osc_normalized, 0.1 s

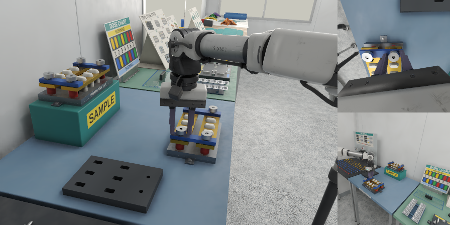R 653 58 79, 0 1 -100, 99 12 0, 33. Base. Camera 596 683 429, 13 -89 -44, -99 -16 4

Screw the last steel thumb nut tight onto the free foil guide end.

[0.000, 0.000, 0.000, 0.001, 0.004, 0.097, 1.00, 0.000, 0.000, 0.000]
